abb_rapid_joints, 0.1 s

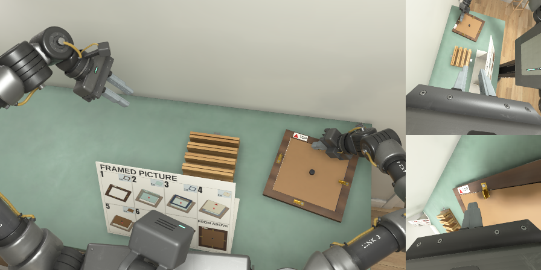R joints 92 62 -114 86 -34 26 149, 586 -387 56, 29 57 -77, -34 -69 -64, 0. L joints 154 30 -131 92 -26 69 -86, 480 142 505, -6 -57 -82, -99 10 0, 26. Torso joints 746. Camera -20 -178 1295, 45 13 -88, 9 -99 -10
T_ROB_R: MoveAbsJ [91.8,61.6,-113.8,85.8,-34.1,25.8,149.5], vmax, fine, tool0;
T_ROB_R: g_MoveTo 0.0;
T_ROB_L: MoveAbsJ [153.9,29.9,-131.2,92.1,-25.9,69.0,-85.9], vmax, fine, tool0;
T_ROB_L: g_MoveTo 26.0;
Set_torso [746.2];

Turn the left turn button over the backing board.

T_ROB_R: MoveAbsJ [92.0,60.3,-114.1,94.6,-31.5,17.8,155.9], vmax, fine, tool0;
T_ROB_R: g_MoveTo 0.3;
T_ROB_L: MoveAbsJ [153.9,30.0,-131.3,92.2,-25.9,68.9,-85.9], vmax, fine, tool0;
